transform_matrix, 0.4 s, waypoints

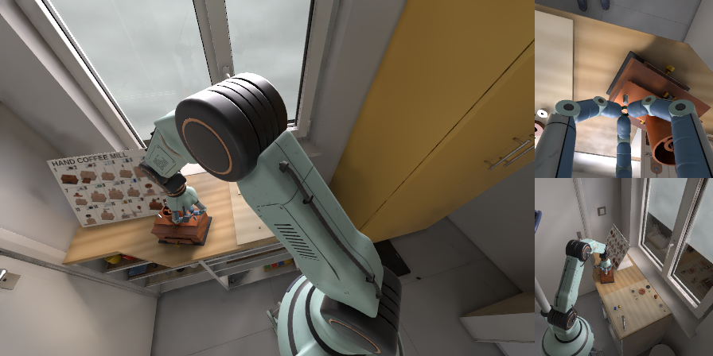R 455 256 145, -1 -1 -100, 53 85 -1, 10, tips 0 -12 132, 12 7 132, -11 7 132. Base. Camera 37 172 733, 57 -31 -76, -48 -88 0
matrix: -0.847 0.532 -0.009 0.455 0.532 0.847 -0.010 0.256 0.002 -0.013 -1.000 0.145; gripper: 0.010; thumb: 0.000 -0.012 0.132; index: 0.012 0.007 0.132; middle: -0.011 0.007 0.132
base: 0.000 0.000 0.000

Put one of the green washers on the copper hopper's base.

matrix: -0.846 0.533 -0.015 0.454 0.532 0.846 0.010 0.256 0.018 0.001 -1.000 0.128; gripper: 0.000; thumb: 0.000 -0.005 0.127; index: 0.003 0.001 0.126; middle: -0.002 0.002 0.125
